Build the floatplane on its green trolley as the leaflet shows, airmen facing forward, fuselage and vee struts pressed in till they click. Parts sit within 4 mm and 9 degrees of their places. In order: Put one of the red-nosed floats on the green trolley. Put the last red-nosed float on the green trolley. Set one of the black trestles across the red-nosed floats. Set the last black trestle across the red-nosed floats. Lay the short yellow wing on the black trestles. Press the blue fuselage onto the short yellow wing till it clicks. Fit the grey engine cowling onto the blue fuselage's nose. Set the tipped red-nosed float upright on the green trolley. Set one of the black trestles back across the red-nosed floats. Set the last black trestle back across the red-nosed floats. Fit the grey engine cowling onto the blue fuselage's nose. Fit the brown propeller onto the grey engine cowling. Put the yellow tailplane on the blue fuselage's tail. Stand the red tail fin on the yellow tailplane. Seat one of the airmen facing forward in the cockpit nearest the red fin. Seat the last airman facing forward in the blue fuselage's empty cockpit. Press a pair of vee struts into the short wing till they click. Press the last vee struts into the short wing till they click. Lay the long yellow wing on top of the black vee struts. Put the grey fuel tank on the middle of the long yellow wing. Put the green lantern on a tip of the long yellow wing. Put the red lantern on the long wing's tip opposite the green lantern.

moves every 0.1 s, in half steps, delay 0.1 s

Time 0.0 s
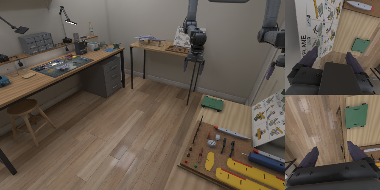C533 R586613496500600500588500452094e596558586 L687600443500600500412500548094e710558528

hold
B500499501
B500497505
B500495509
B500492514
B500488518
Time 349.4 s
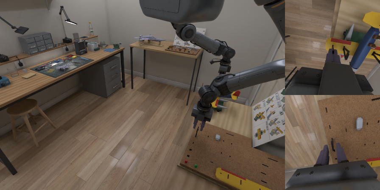C533 R579656409500600499587500450026e634543371 L648640516500600500451500413004e566549501

R501526498e485512490
R500516500
hold
hold
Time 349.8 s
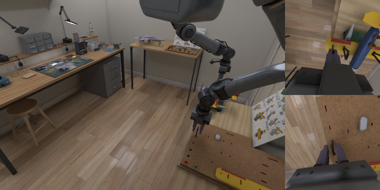C533 R578661409500600499587500450026e630546370 L647640516500600500451500413004e566548501

R501500498500500500474 L500500500
hold
hold
hold
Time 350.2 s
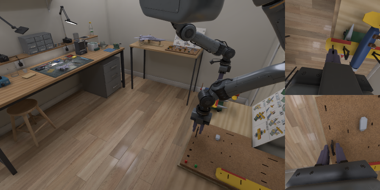C533 R578661409500600500587500450016e630546370 L648640516500600500451500413004e566548501

hold
hold
hold
hold
R499484502
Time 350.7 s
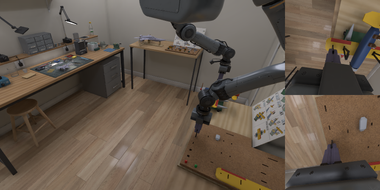C533 R579661409500600500587500450004e630546370 L647640516500600500451500413004e566548501

R503464504500504500500
R512446517500514500500
R522438531500526500500
R536446552500540500500
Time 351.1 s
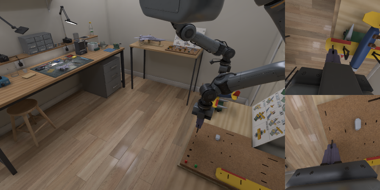C533 R580652412500600500583500444004e632543367 L647640516500600500451500413004e566548501

R548460565500552500500
R551474573500558500500
R551484573500560500500
R551488573500560500500
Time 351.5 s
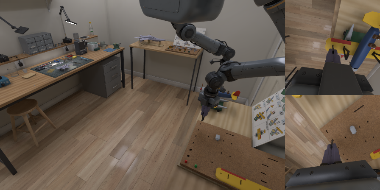C533 R591644426500600500554500416004e632544367 L647640516500600500451500413004e566548501

R551488573500560500500
R552488574500560500500
R552488574498558499500e496506552
R551488573498558499500
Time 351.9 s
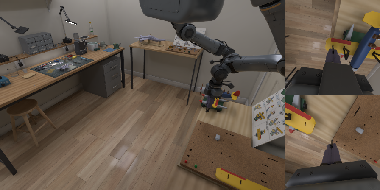C533 R602641442499600500511500401004e630547375 L647640516500600500451500413004e566548501

R551486573500560500500
R547488566500556500500
R544490560501550498500
R534498548501538498500
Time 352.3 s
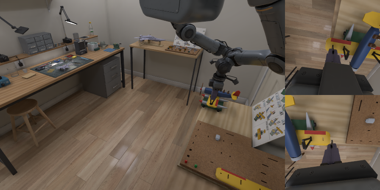C533 R613638458499600500467500405004e628547386 L648640516500600500451500413004e566548501

R524506532500526500500
R513510518500514500500
R505510507501506498500
R502508501
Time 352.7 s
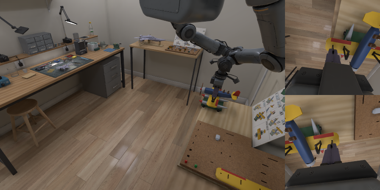C533 R618640464500600500451500413004e627547393 L647640516500600500451500413004e566548501

hold
hold
hold
R498504499 L500506500
R498508499 L498510499
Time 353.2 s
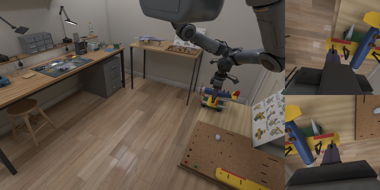C533 R618640464500600500451500413004e627548393 L647640516500600500451500413004e566548501

R499508502 L500510500499502502500
R499508502 L498510499
R500508500 L502506501500500500500
R498508499 L500508500
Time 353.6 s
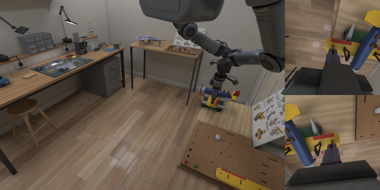C533 R618642464500600500451500413004e626548394 L647642516500600499451499413004e568547502

hold
R500502500
hold
hold
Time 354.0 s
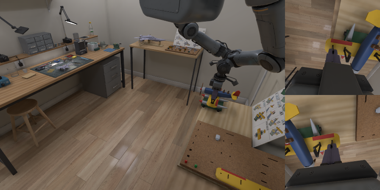C533 R618643464500600500451500413004e626548394 L647643516500600499451499413004e569546502

hold
R500504500 L498506499
R500510500 L498510499
R498514499 L496514498
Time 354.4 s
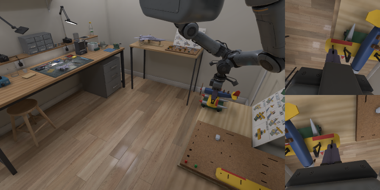C533 R618643464500600500451500413004e626548394 L647643516500600499451499413004e569546502

R497518496 L494518499
L494518499
hold
R497510496 L493512501
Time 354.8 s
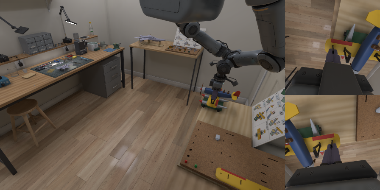C533 R618644464500600500451500413004e625548394 L648644516499600499450499413004e571544502

R497504496 L493504501
R499498497 L494498499
R501492498 L496492500
R502492501 L500492500
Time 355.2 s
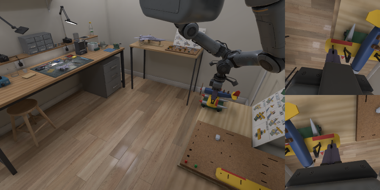C533 R617644464500600500451500413004e626549394 L647644516500600499451499413004e569546502

hold
hold
hold
R500502500 L500504500
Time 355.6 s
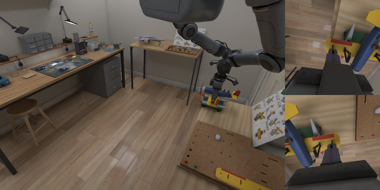C533 R618643464500600500451500413004e626548394 L647643516500600500451500413004e568547502

R500506500500502500522 L500506500500500500522
L500504500
R500502500
hold
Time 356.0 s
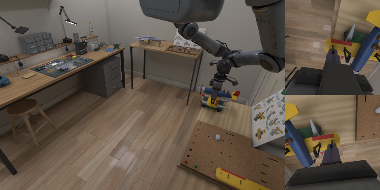C533 R617643464500600500451500413004e626548394 L647643516500600500451500413004e569546502

hold
hold
hold
hold
R500482500 L500482500
